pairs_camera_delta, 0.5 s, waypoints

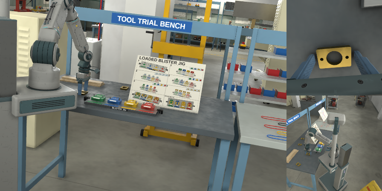R -373 -25 2096, -12 96 26, -22 23 -95, 84. Base. Camera 1423, 11 -96 -26

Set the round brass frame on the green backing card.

position x=+2 y=-16 z=-5 grip=-24 | base forward=+0 left=+0 turn_left=+0.0
